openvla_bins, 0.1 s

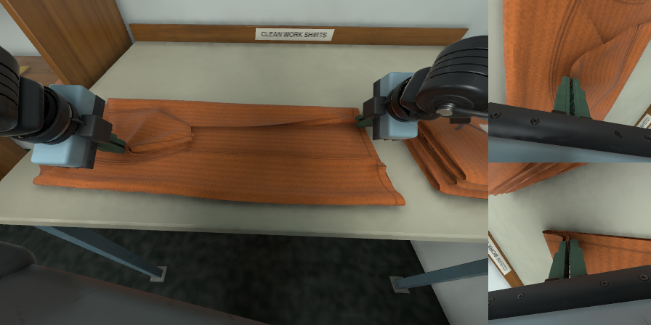R 272 -95 446, 2 3 100, -3 100 -3, 4. L -246 -32 374, 2 18 98, 4 -98 18, 3. Base. Head 12 52. Camera 1137, 0 -62 -78

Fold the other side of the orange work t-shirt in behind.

128 129 127 128 128 128 14 128 130 126 128 128 128 13 128 128 128 128 128
